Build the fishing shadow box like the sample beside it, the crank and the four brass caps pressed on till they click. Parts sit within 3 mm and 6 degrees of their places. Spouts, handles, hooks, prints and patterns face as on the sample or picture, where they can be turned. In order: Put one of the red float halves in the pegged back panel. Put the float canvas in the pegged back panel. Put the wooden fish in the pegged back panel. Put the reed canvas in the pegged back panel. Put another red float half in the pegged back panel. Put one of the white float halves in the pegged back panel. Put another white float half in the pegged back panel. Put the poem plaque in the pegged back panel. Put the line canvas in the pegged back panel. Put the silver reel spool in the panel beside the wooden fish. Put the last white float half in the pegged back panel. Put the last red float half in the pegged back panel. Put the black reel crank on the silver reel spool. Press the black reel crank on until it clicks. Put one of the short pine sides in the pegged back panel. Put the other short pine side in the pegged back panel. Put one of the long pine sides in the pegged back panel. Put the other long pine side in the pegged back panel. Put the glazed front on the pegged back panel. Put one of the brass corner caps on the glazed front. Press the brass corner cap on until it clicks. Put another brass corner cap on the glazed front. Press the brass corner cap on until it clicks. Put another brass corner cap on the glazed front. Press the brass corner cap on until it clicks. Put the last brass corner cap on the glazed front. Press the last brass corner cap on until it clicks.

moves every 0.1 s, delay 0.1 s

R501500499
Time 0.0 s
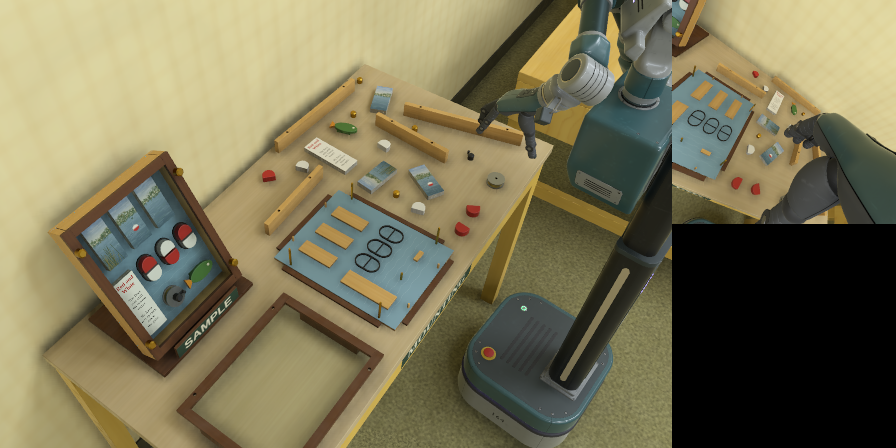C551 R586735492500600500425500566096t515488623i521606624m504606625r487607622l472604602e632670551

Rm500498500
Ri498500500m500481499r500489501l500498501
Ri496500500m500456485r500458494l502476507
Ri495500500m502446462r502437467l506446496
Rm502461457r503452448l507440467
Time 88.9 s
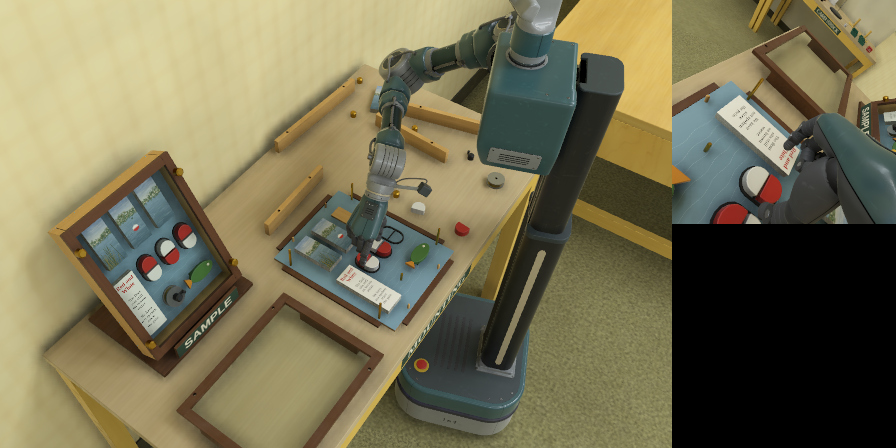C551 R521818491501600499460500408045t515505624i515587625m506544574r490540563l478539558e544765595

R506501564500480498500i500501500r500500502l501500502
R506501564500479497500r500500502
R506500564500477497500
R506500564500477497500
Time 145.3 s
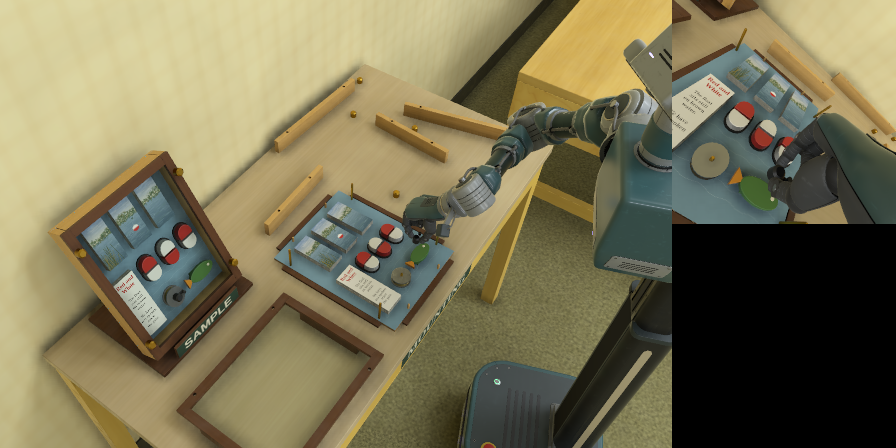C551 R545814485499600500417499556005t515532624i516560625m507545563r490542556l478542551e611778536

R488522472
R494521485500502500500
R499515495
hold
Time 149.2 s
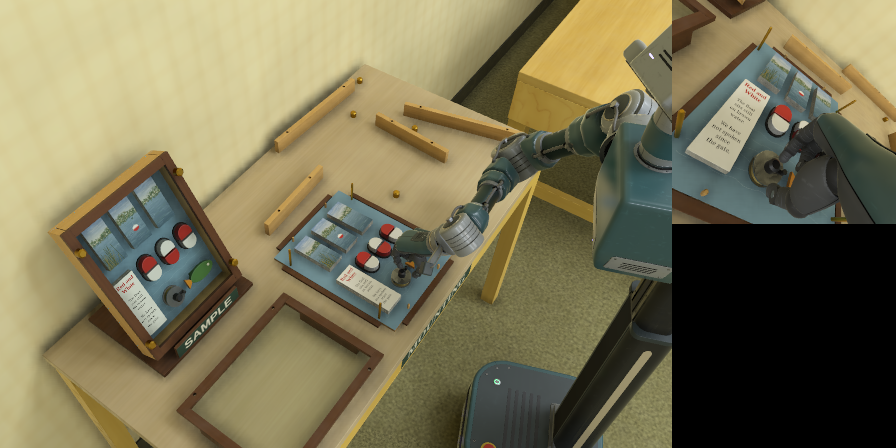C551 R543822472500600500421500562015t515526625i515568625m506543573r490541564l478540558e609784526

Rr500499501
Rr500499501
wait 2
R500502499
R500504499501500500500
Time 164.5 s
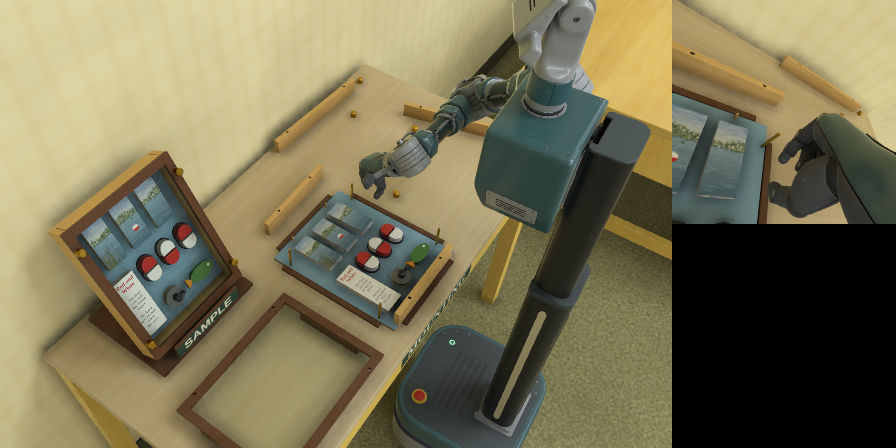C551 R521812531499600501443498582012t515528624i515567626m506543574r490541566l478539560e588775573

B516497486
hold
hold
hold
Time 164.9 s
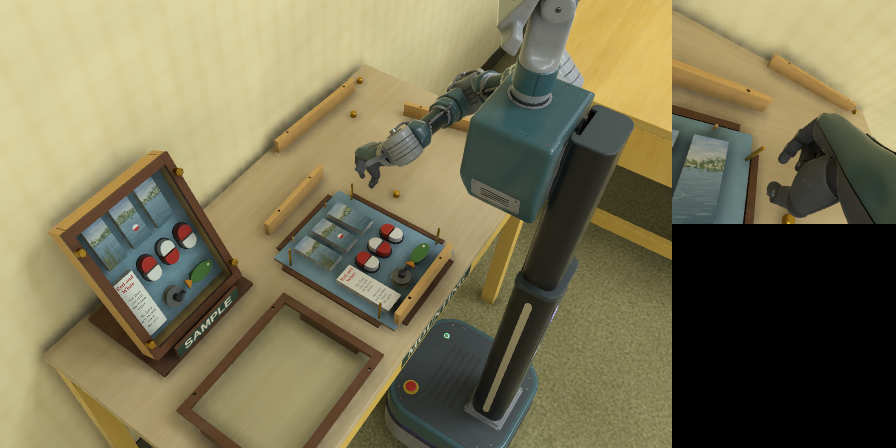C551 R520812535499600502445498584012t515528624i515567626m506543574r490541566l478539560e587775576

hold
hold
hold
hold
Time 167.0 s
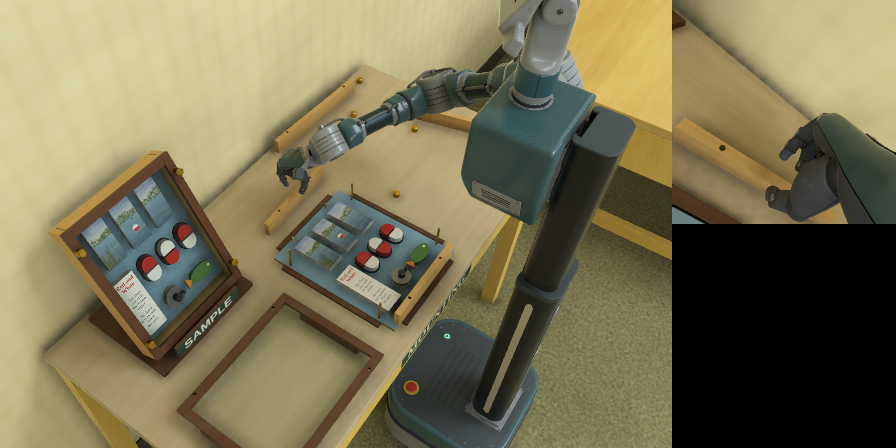C551 R473821537500600500417500555020t515523624i515572626m506543574r490541566l478539560e564768568

hold
R500505499t501506500i500494500
R501509498500499501500
R501513498t500505500i500494500
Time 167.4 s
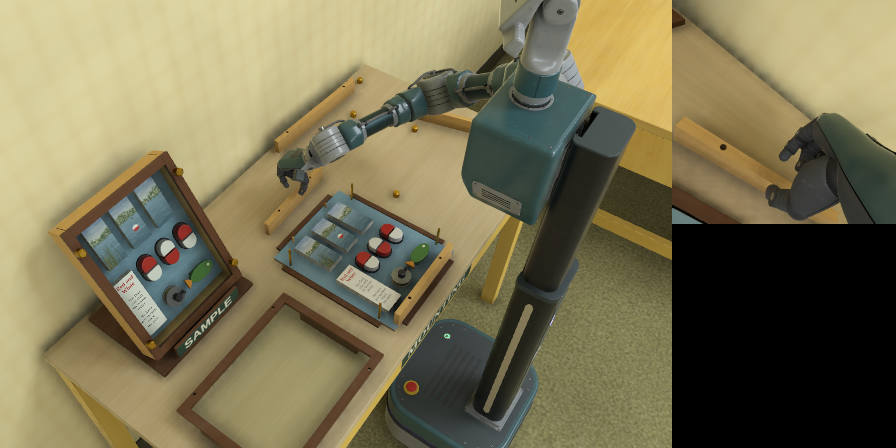C551 R473823537500600500416500555013t515527624i515567626m506543574r490541566l478539560e565769568

R501514498t500504500i500494500
R500513499t499504500i500494500
R500509499501500500500t500504500i501493500
R500504499t500504500i501493500
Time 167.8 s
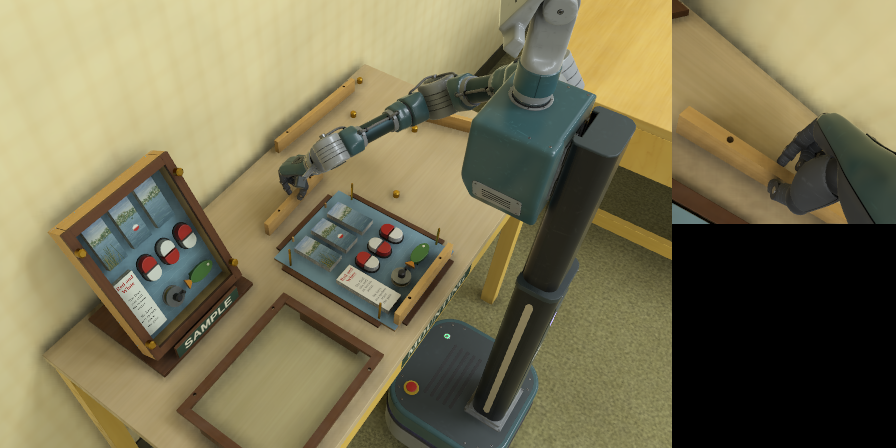C551 R473827537499600500416499554005t515532624i516560626m506543574r490541566l478539560e565771567

R501502499t500504500i501493500
R501501499t500503499i500496498
Rt501508497i501492496m500500499r500500498l501500499
R500501499t501513496i502488495m500500497r500500497l501500497
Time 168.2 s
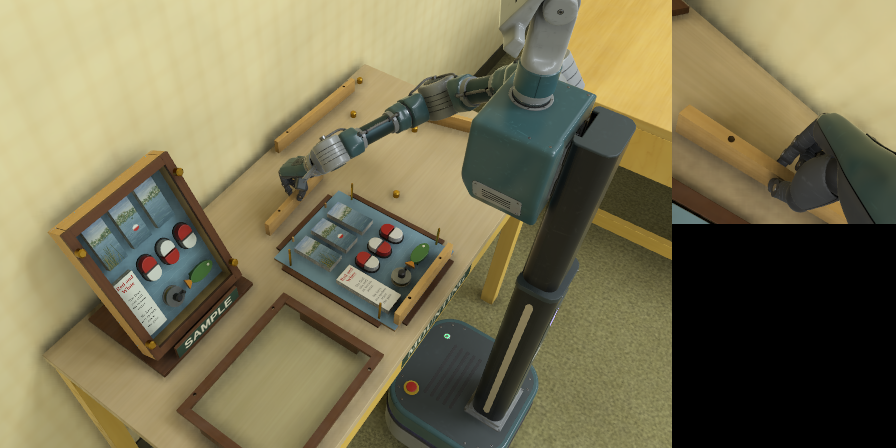C551 R473828537499600501416499554003t515532624i516557626m506543574r491541566l479539559e565771567

Rt501513496i502487495
Rm500500497r499500497l501500497
R500495499m500500497r499500497
R501488499m500500497r500500497l501501498
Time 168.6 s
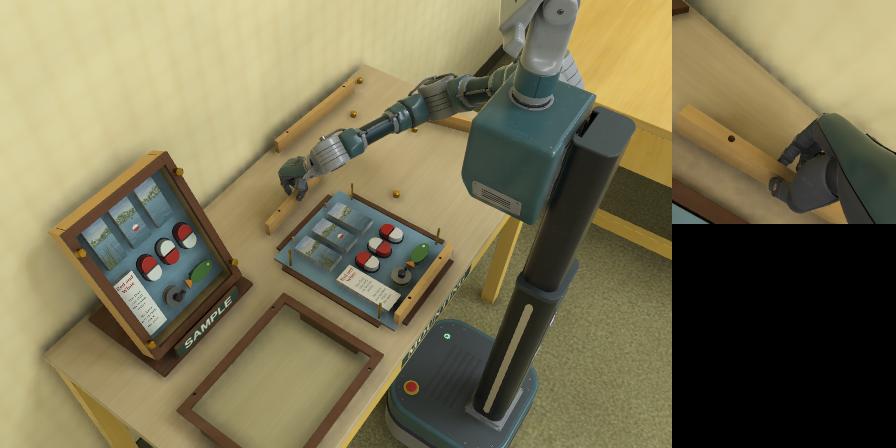C551 R473828537499600501416499554002t515533624i516557625m506544570r490540562l479539556e565771567

R502479497m500500497r500500497l500500498e497491506
R504472492500501500500e495489506
R508471483500502500500m500500497r500501497l500500498
R515477470499502499500
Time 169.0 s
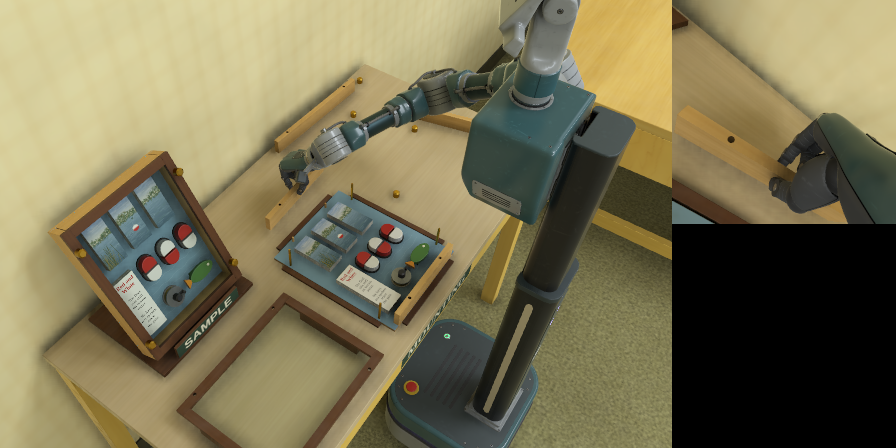C551 R474818535499600500417499556002t515533624i516557625m506544567r490540559l479539553e564768568

R519488463499502499500m500500497r500501498l500501498
R520498462499502499500
R516508471500502499500
R510513481m500501499r499501499l500501499
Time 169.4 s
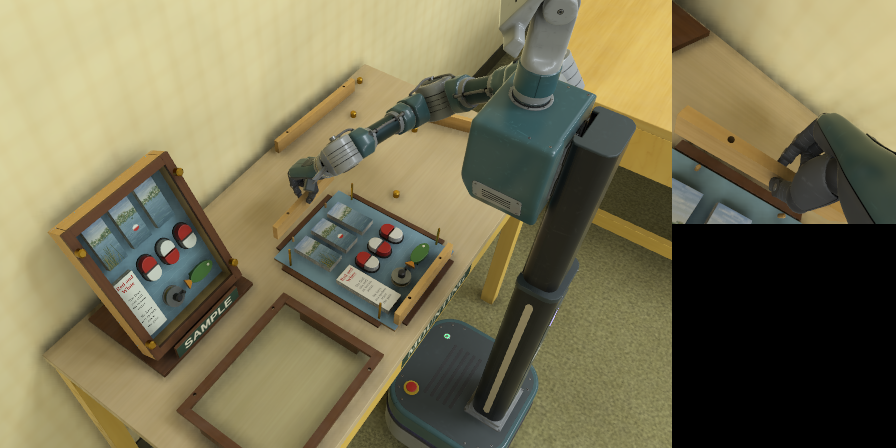C551 R481816521500600499418501558002t515533624i516557625m506544564r490541557l479540551e563771564

R505513491e500504495
R502508496e499500499
hold
hold
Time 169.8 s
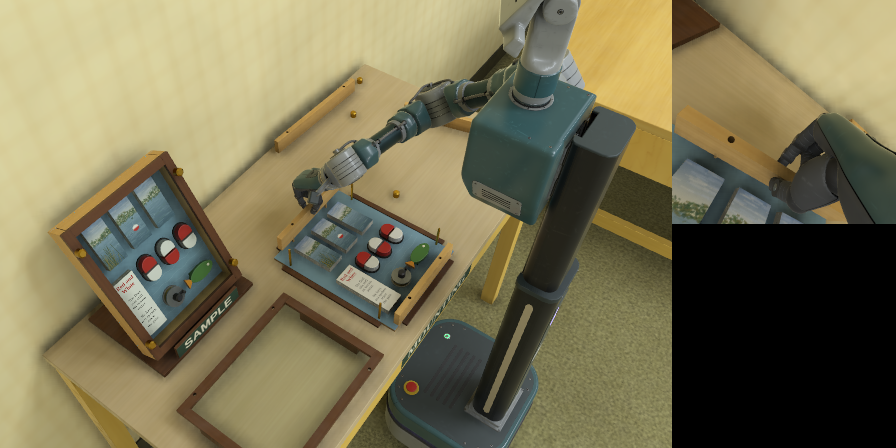C551 R483820519501600499419501558003t515533624i516557625m506545563r490542556l478541551e563773562

hold
R500500499
R500502499500501500500
R500504499500502500500
R500505498501502500500
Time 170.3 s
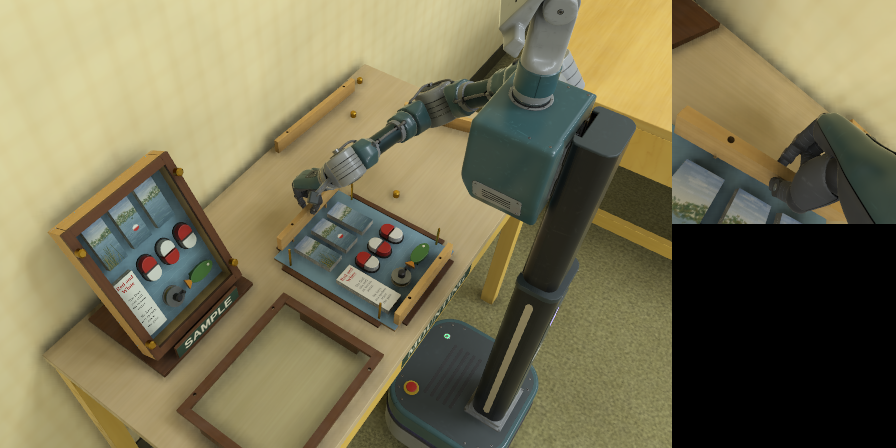C551 R483821519501600499419501559003t515533624i516557625m506545563r490542556l478541551e563773562

R500505499
R501505499
R501506499
R501506499
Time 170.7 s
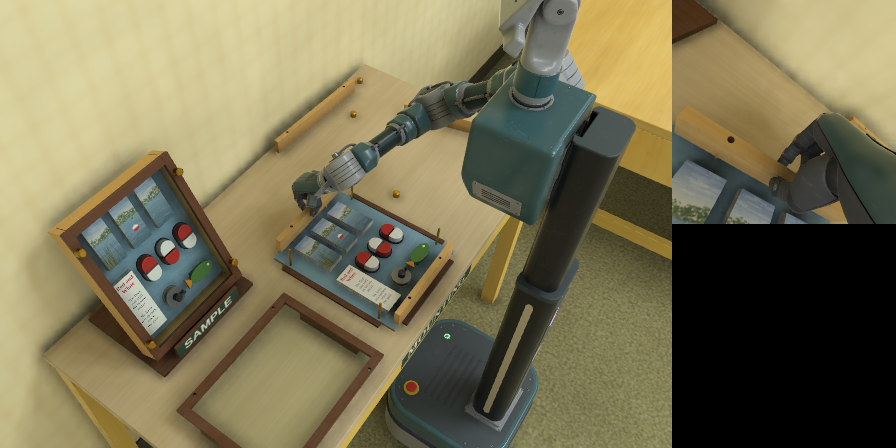C551 R483823519501600500420500560003t515533624i516557625m506545563r490542556l478541551e563774561

R500505499
R500505499
R501505499
R501505499
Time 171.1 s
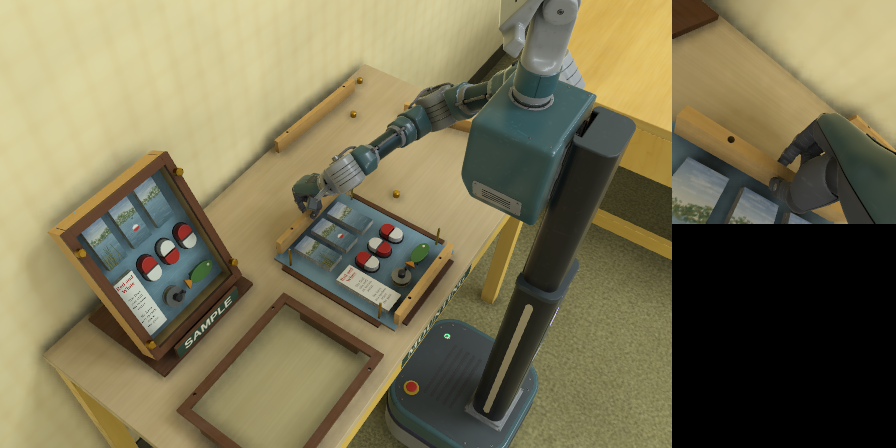C551 R483825519501600500420501560003t515533624i516557625m506545563r490542556l478541551e564775561

R500503499
hold
R500501499
hold
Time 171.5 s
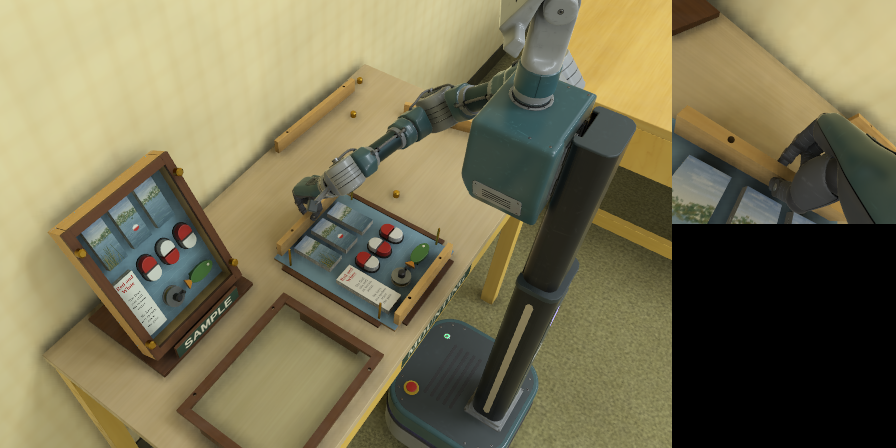C551 R483826519501600500420500560003t515533624i516557625m506545563r490542556l478541551e564775560

hold
Rt501506498i501494498
Rt499500500i500500501
Rt500499500i500501500
Rt500499500i500501499
Rt501498500i500502499
R501496499t500498500i499503500
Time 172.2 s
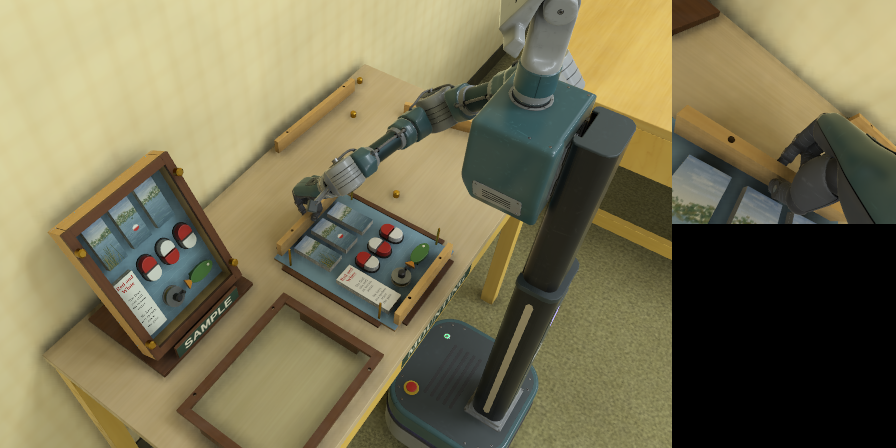C551 R482827519501600500420501560006t514531624i516559625m506545563r490542556l478541551e564775560

R500485500t500492500i499510500m500498503r500500503l500500503
R500474505t500492500i499511500m500498504r500499504l500499503
R500472521m500499507r501497504l501498506e502486519
R502477539501501501500m500500506r500499505l500499504e511484529
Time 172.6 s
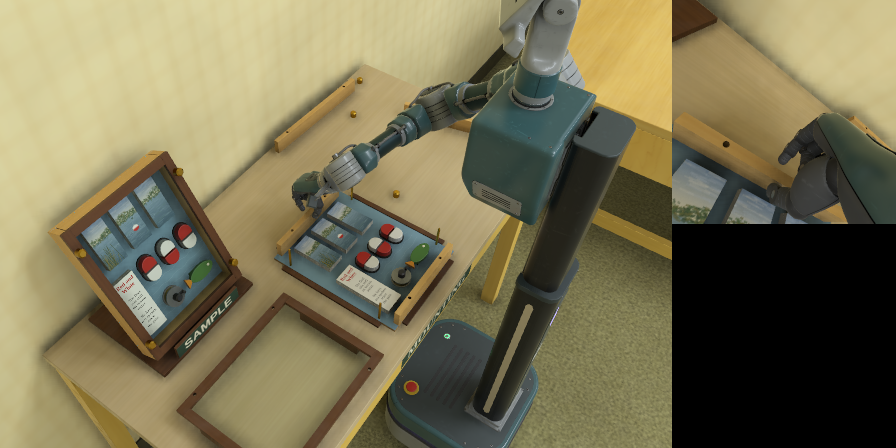C551 R482820520500600500420500560018t514523624i515569625m507543567r490541559l478540554e564772564

R502485555501501502500m500500503r500500504l500500503e520484534
R503492561501500502500m500500502r500501503l501500502e526487534
R502497564502500502500m500500502r500500502l501500502e528487531
R502499564502501503500m500500502r500500502e528488528
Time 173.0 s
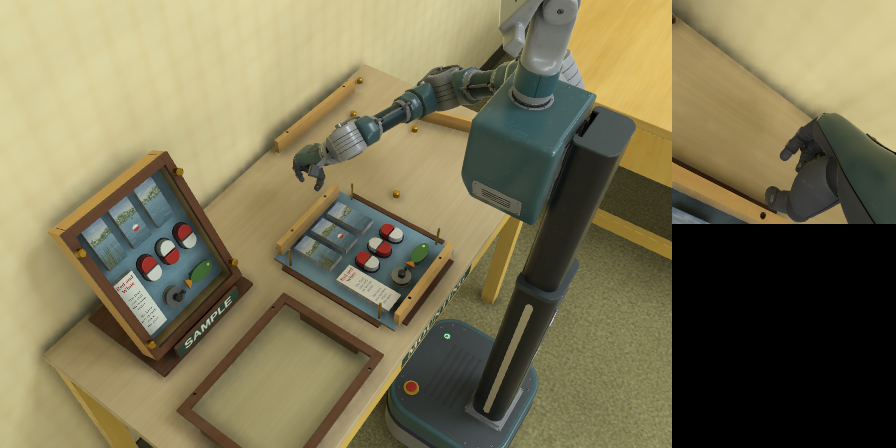C551 R483815543498600501420498560020t515522624i515571625m507543572r490541564l478539558e573766577

R502499563502501503500m500501502l500500501e527487525
R503500563502501503500e526488522
R502500563503501503500e524487519
R502500564503501503500
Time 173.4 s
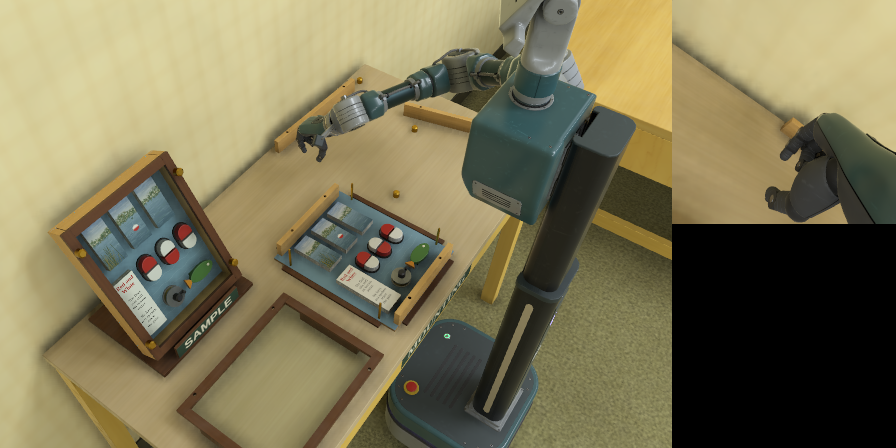C551 R484815569494600504421493561020t515522624i515571625m507543574r490540566l478539559e584761586

R502500564502501503500
R503499564502501503500
R503500563502501503500
R502501562502500502500e508489508
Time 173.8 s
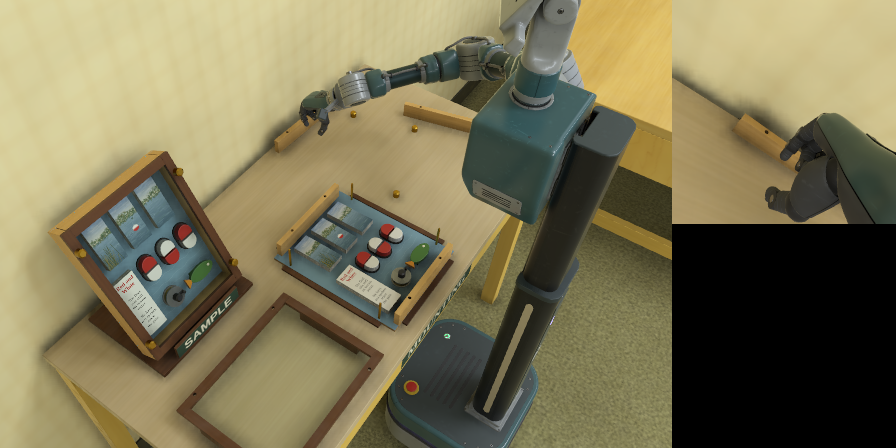C551 R485815595491599507422488562020t515522624i515571625m507544574r490540566l478539559e591757591

R502504558502500502500e503490506
R502506551
R502512535501501502500
R501515521
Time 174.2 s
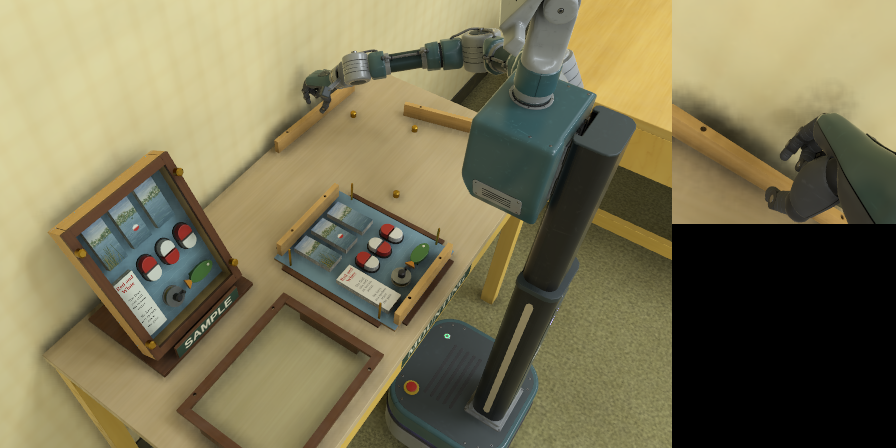C551 R486817618489599509423486562020t515522624i515571625m507544574r490540566l478539559e591754592

R501513508
R500504502501500500500
hold
hold
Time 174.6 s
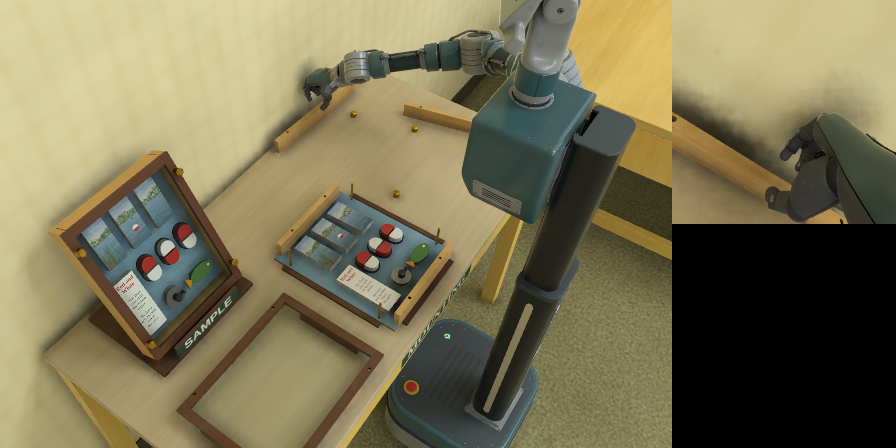C551 R486821622488599509423485562020t515522624i515571625m507544574r490540566l478539559e591756591

hold
hold
hold
R500499498
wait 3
R501503498t500503500i500498500
R501508498t500505500i500495500
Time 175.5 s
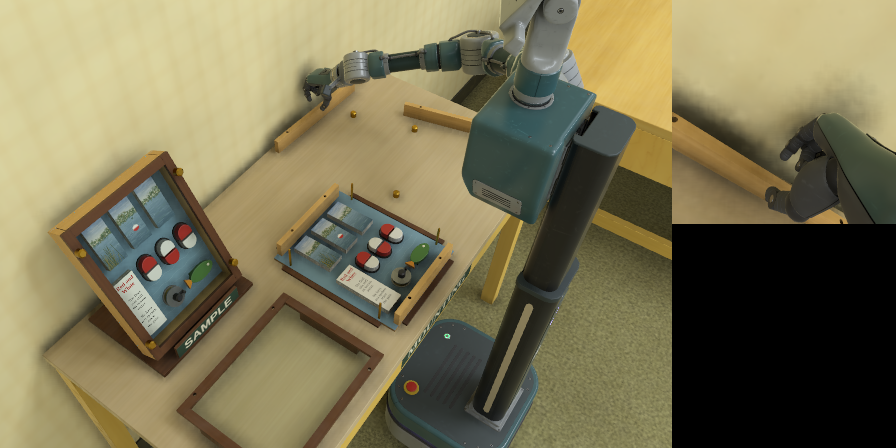C551 R486821622488599510423485562020t515522624i515571625m507544574r490540566l478539559e591756591

R501512498501500501500
R501513498t500504500i500495500
R501512498t500504500i500495500
R501508499500500500500t500504500i500495500
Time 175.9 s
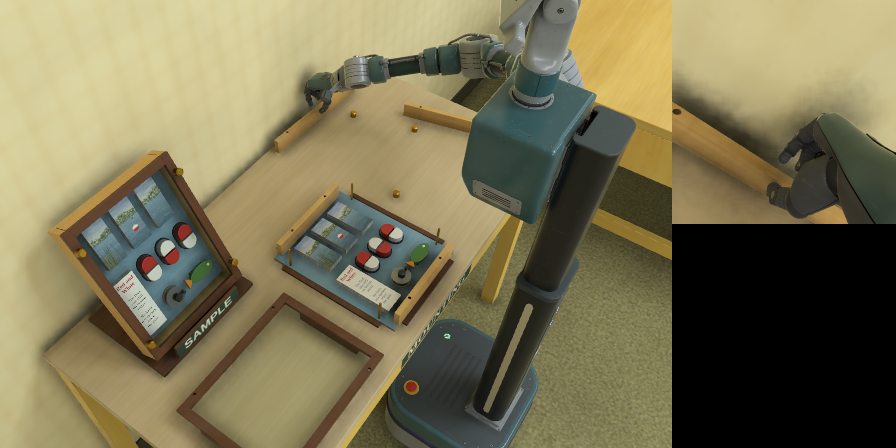C551 R486826621487599510423484562012t515528624i515566625m507544574r490540566l478539559e590759590

R500504498t500504500i500495500
R500502498t500504500i500495500
Rt500504500i501495500
Rt500504500i501495500
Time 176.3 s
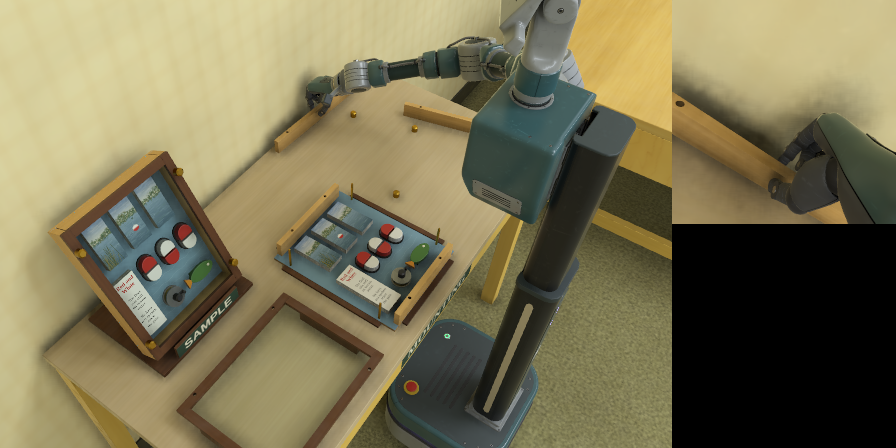C551 R486828621487599510423484562004t515532624i516560626m507544574r490540566l478539559e590759589

Rt500502499i500497499
Rt501506498i501492497m500500499r500500499l501500499
R501500499t501511496i502488495m500500497r500500497l501500497
Rt501513496i502488496
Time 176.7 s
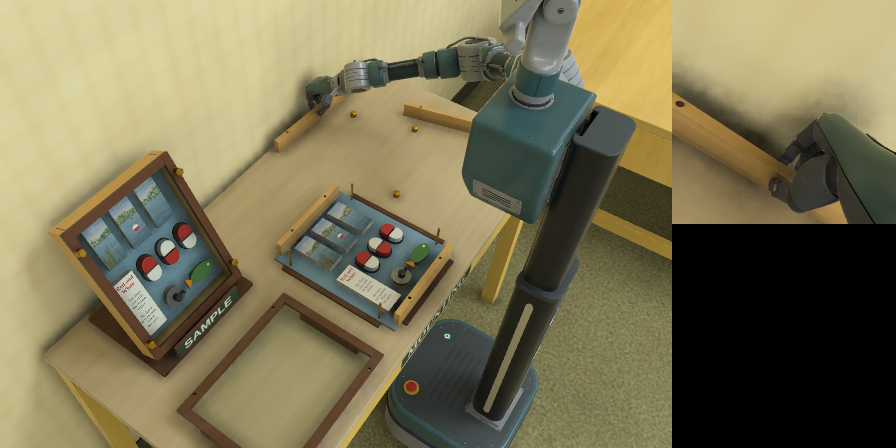C551 R486828621487599510423484562003t515533624i516558625m507544573r490540565l479539559e590759589

Rm500500497r500500497l501500497
Rm500500497r500500497
R501498499m500500497l500500498
R501490498m500500497r500500497l500500498
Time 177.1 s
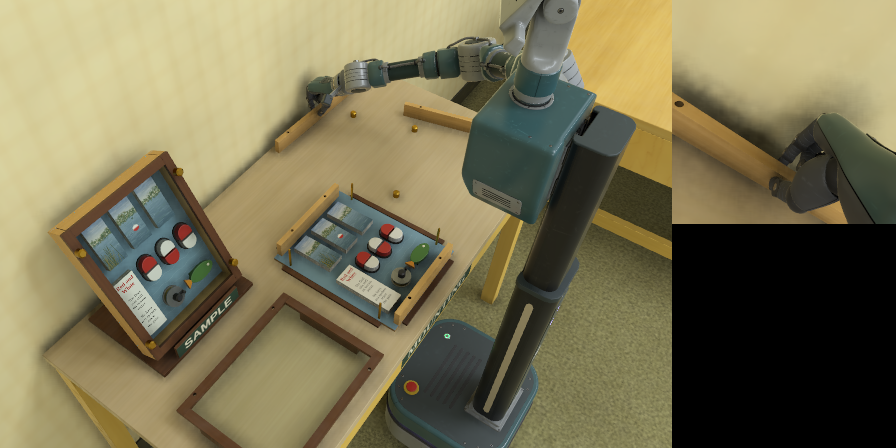C551 R486828621487599510423484562002t515534624i516558625m507544569r490540561l479539555e590759589

R501479498500499500500
R501465495500495500500m500500497r500501497l500501498e508482512
R504457491500490500500e513476516
R510452481500485500500t502513496m500500497l500501498e522473517
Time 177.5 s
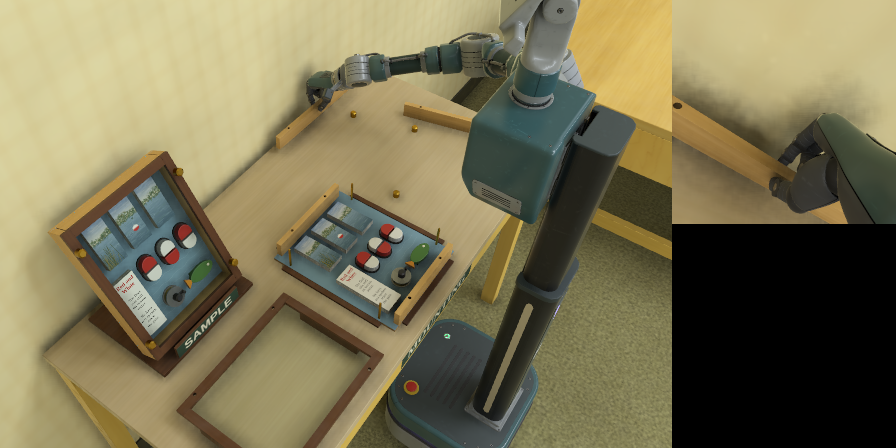C551 R486819621487599510421484559002t515533624i516557625m507544566r490541558l479540553e594753593

R517454469500481499500r500501499e528474516
R523464456500478499500e532478513
R527478447499476499500m500501499r499501499l500501499e532483509
R530491442499474499500
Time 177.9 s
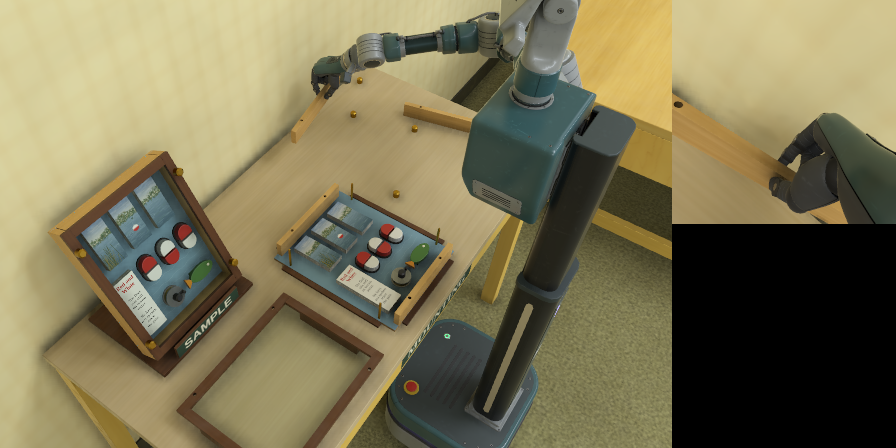C551 R493803608486599506408484536002t515534624i516557625m507544564r490542557l478541551e606745599

R530496441499472499500
R530500440499471498500
R530500440500471498500
R530501439500470498500
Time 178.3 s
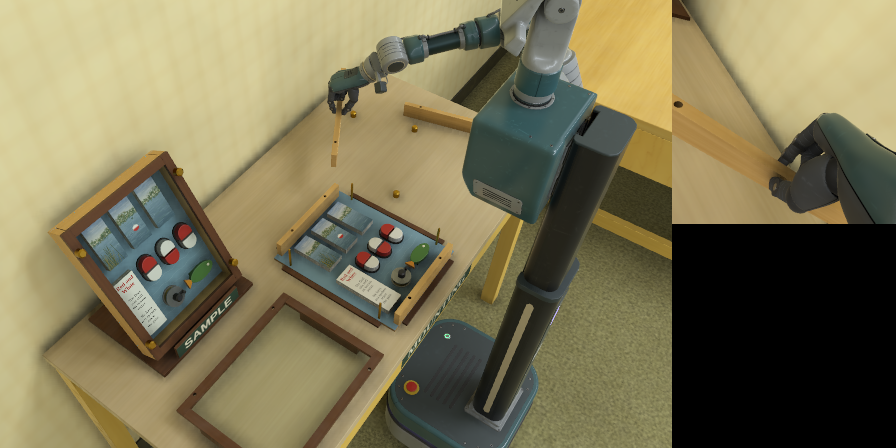C551 R505801585486599500401486500003t515534624i516558625m507545563r490542556l478542551e616741600

R530500440500470499500
R530500440499470499500e507492502
R530500440500471499500e502495501
R529500440500472499500e499498501
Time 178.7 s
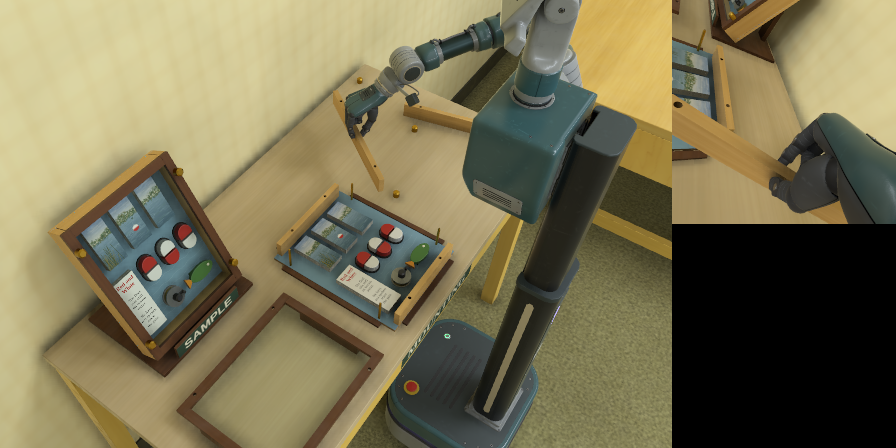C551 R517802561489599495409488461003t515534624i516558625m507545563r490542556l478542551e619738600

R529500440500474499500e495501500
R530501440500476499500
R530502441500478499500
R527505446500481499500
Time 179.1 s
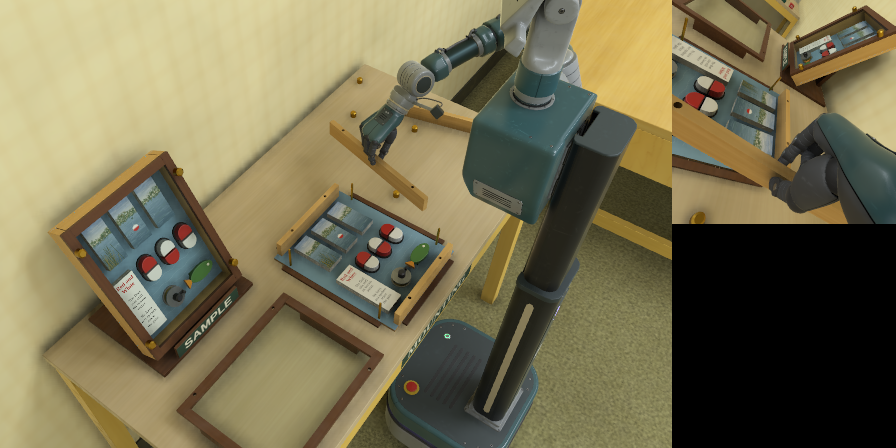C551 R529802538491599492428489432003t515534624i516557625m507545563r490542556l478542551e616740600

R523508454500485499500
R516513467500490499500
R510516479500495499500
R504511490
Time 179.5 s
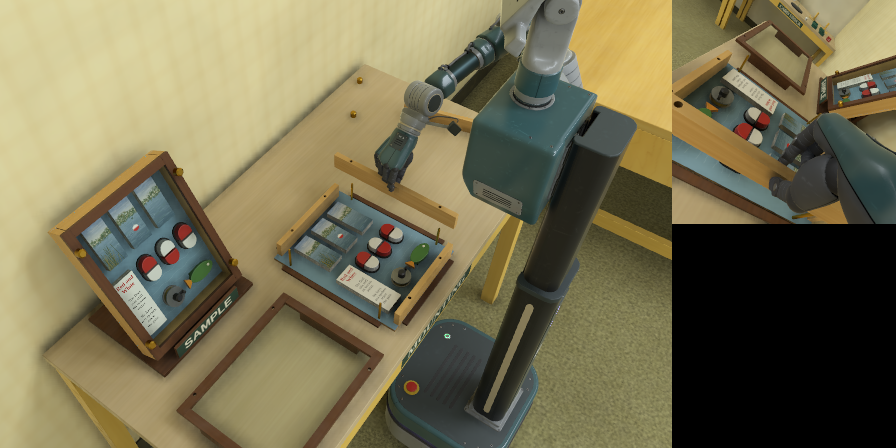C551 R537806522494599491441490420003t515534624i516558625m507545563r490542556l478542551e612745599

R502504496
hold
hold
hold
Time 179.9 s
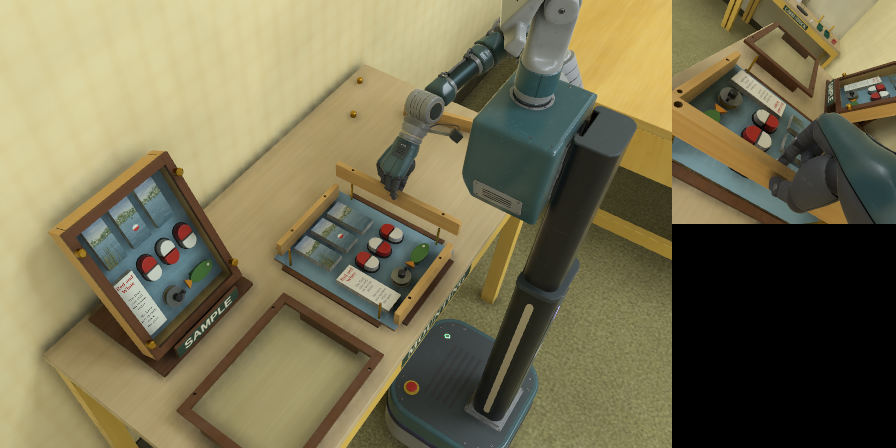C551 R538808521494599491442490419003t515534624i516558625m507545563r490542556l478542551e612746598

R499502499499501501500
R499504499499502502500
hold
R500500499
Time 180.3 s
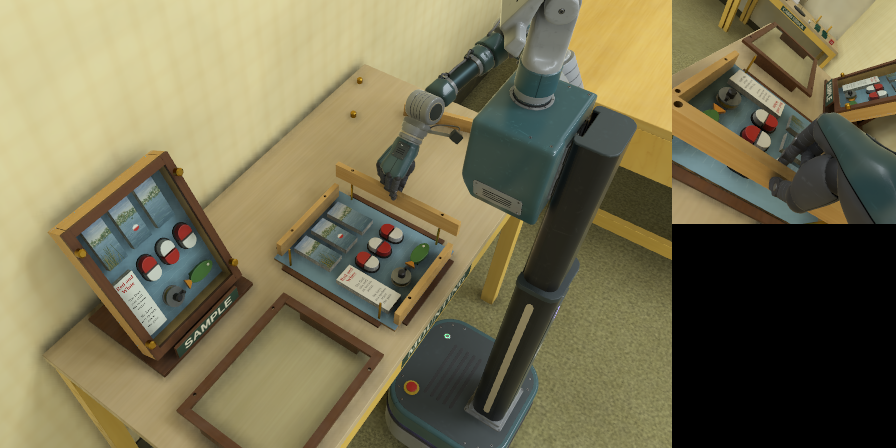C551 R537809521493599490441488420003t515534624i516558625m507545563r490542556l478542551e613747598

hold
hold
hold
R500501499499500500500
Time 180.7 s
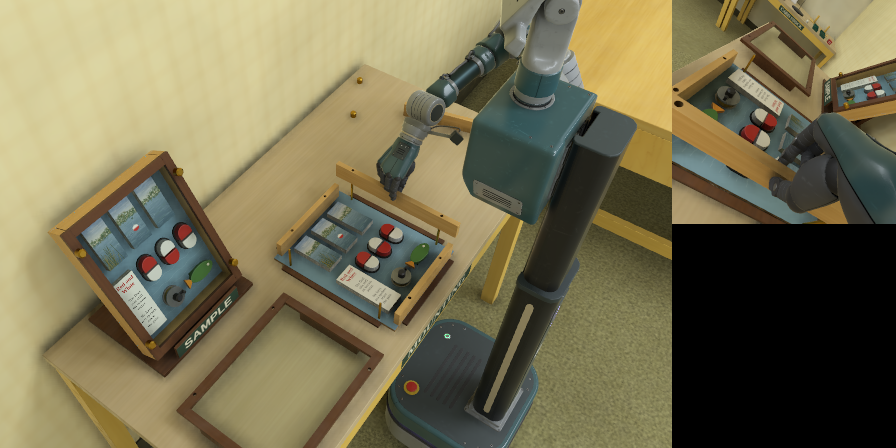C551 R537809521493599490441488420003t515534624i516558625m507545563r490542556l478542551e613747598

R500502499
R500504499
R499504498
R500504498
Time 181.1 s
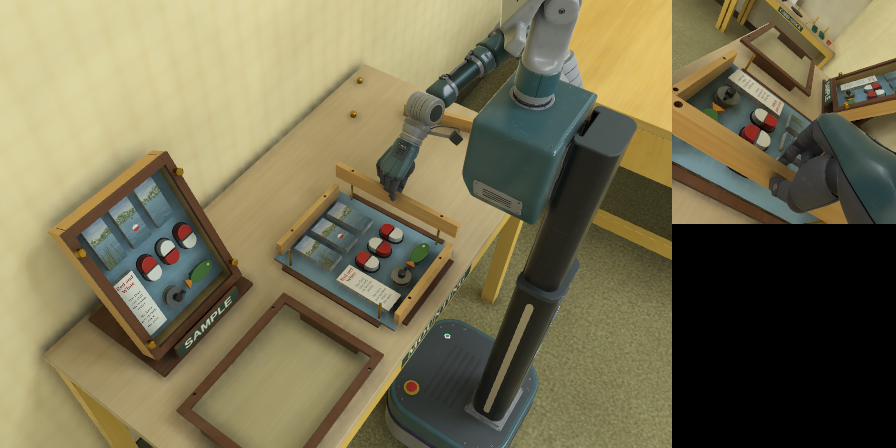C551 R537810521493599489441487421003t515534624i516558625m507545563r490542556l478542551e613747598

R500504498
hold
hold
hold
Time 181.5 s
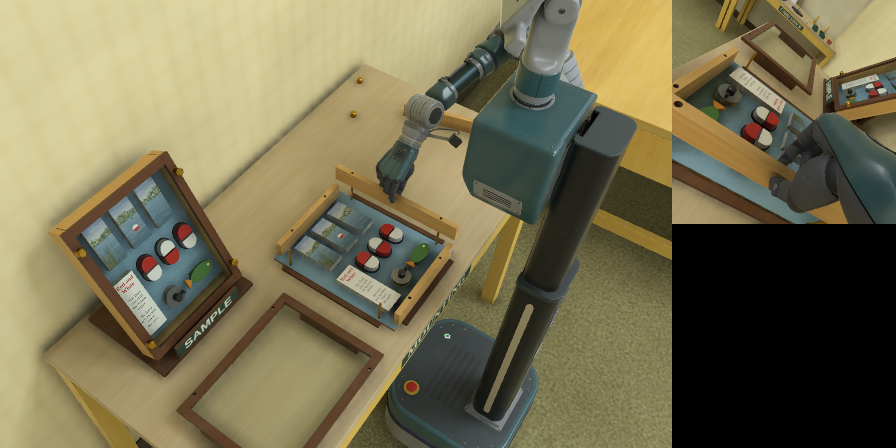C551 R537811521493599489441487421003t515534624i516557625m507545563r490542556l478542551e613748598

R500505498500499500500
R501511498
R501516498
R500516499
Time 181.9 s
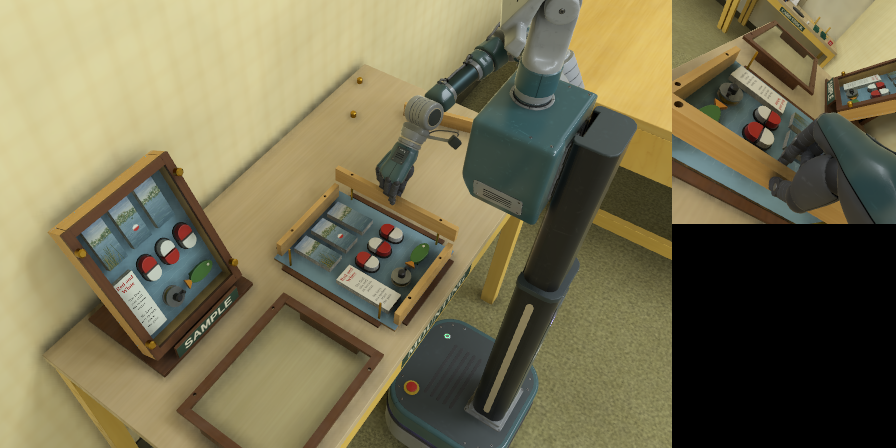C551 R537814521493599489441487420003t515534624i516558625m507545563r490542556l478542551e612749597

R500516498
R501516499
R501516498
R500516498
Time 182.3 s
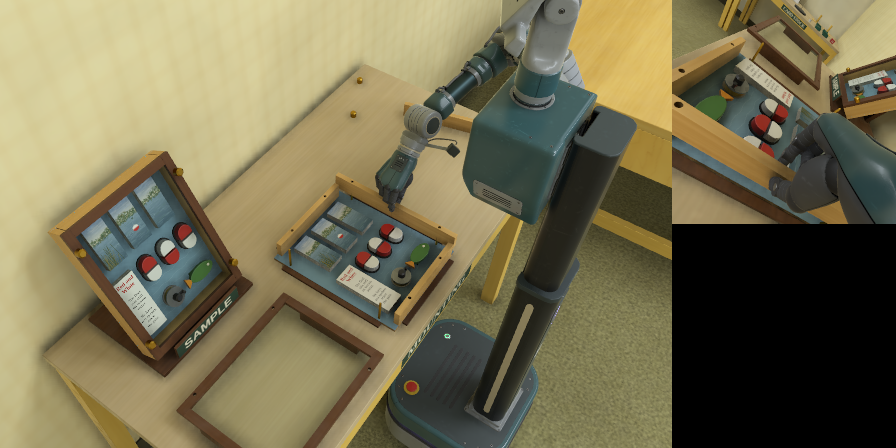C551 R537821521493599489441487420003t515534624i516558625m507545563r490542556l478542551e612752596

R500514498
R500511499501500500500
hold
hold
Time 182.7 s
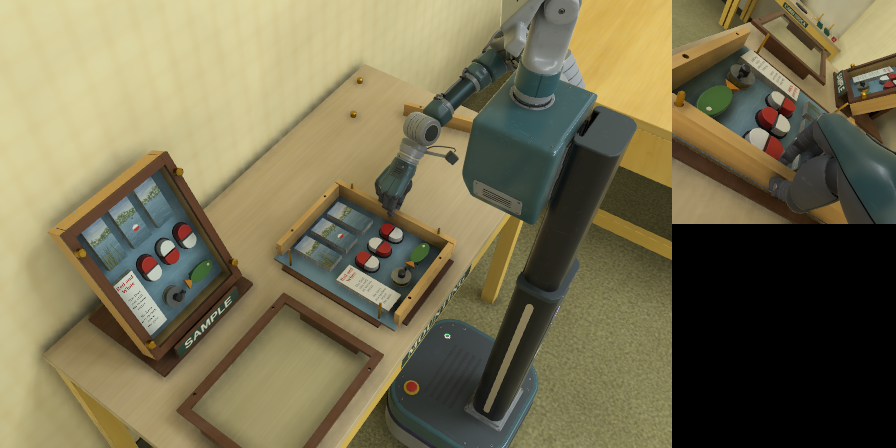C551 R537826520493599490441487420003t515534624i516557625m507545563r490542556l478542551e611754595

hold
R500502499t501509498i501491497r500501500
R500503499t500503499i500497499
Rt500499500i500501500r500499500
R501501499t500499500i500501500r500499500
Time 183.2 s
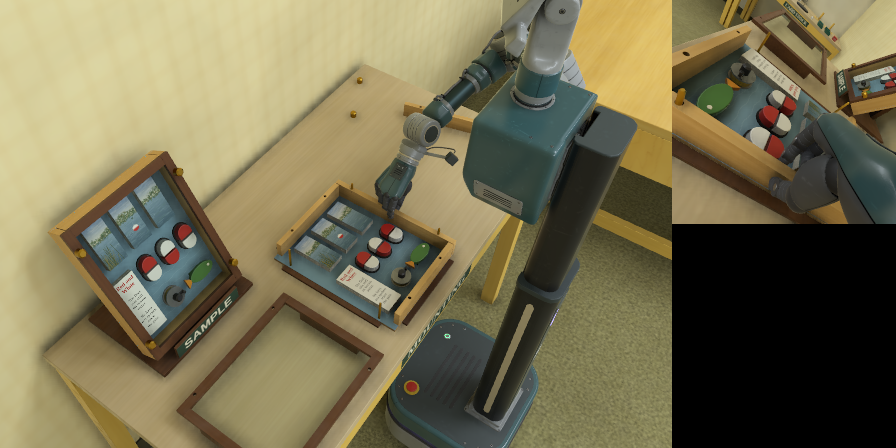C551 R537827521493599490441487420004t515533624i516559626m507545563r490542556l478542551e611754595

Rt500498500i500502500
R501496499t500498500i500502500e499495502
R501485500t500495500i499507500m500500502r500500501l500499501
R504474504500499500500t500491500i499511500m500501504r500498503l501497503
